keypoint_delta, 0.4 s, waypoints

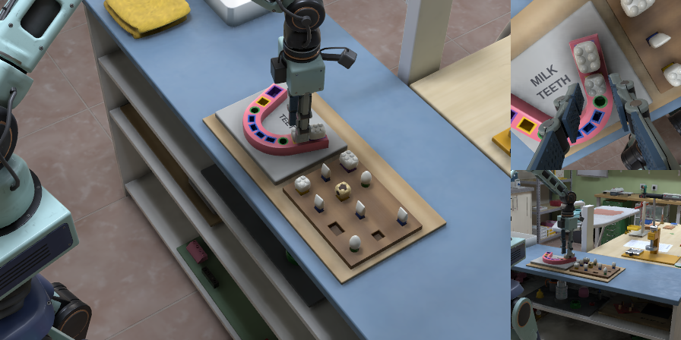R 60 1151 1108, -1 100 1, 24 1 -97, 34. Base. Camera 1239, -1 76 65, 100 2 0

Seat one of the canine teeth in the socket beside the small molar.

R525478480506500497494500504 B500500500
